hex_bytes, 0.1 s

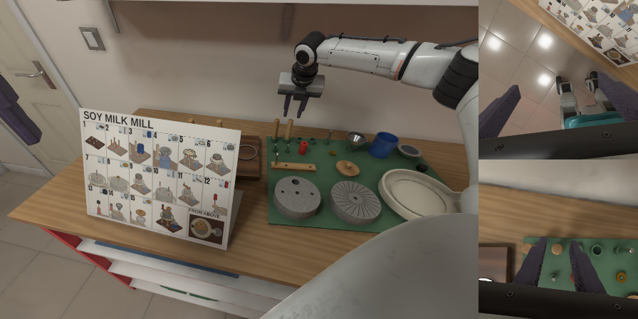R 197 355 632, 9 91 41, 98 0 -21, 38. L -299 122 143, 0 100 0, 87 0 50, 128. Base. Head -30 43. Camera 496, 0 68 73, 100 0 0

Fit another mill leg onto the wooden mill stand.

7D27FD85D800800800B4A800800800800800800000800800800800800
